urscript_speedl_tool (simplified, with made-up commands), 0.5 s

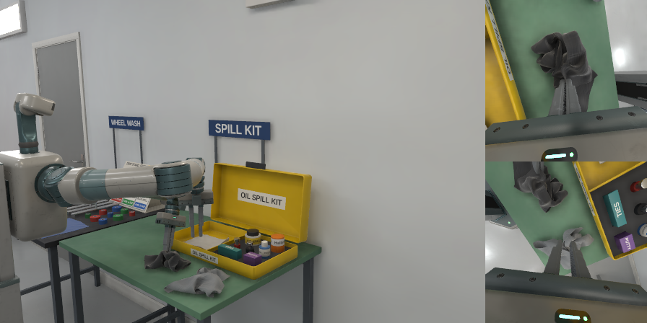R -183 516 1475, 0 100 0, 97 0 23, 18. L -334 656 1633, -11 91 -40, -67 -36 -64, 3. Base. Camera 697, 0 16 99, 100 1 0

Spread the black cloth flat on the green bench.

right: speedl(in_tool([0.000, 0.000, 0.000, 0.00, 0.00, 0.00]), a=5)
right: rq_move(218)
left: speedl(in_tool([-0.004, 0.027, -0.072, 0.10, -0.02, -0.04]), a=5)
left: rq_move(248)
set_base([0.000, 0.000, 0.000])
